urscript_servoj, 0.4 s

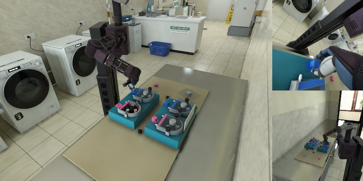R joints 53 107 -84 108 128 -75 -143, 212 -396 96, 18 12 -98, -58 82 -1, 21, tips 13 22 105, 20 56 105, 5 55 105, -9 35 47, -18 35 43. Torso joints 740. Base. Camera 399 -1299 691, -15 82 -55, 99 15 -5
servoj([0.9324, 1.8619, -1.4740, 1.8913, 2.2386, -1.3153, -2.4911])
rq_move(189)
set_thumb([0.013, 0.022, 0.105])
set_index([0.020, 0.056, 0.105])
set_middle([0.005, 0.055, 0.105])
set_ring([-0.009, 0.035, 0.047])
set_little([-0.018, 0.035, 0.043])
set_torso([0.740])
set_base([0.000, 0.000, 0.0000])

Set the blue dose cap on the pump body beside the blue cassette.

servoj([0.9265, 1.8518, -1.4881, 1.8871, 2.2349, -1.2973, -2.4984])
rq_move(237)
set_thumb([0.015, 0.037, 0.101])
set_index([0.019, 0.047, 0.104])
set_middle([0.005, 0.049, 0.103])
set_base([0.000, 0.000, -0.0005])
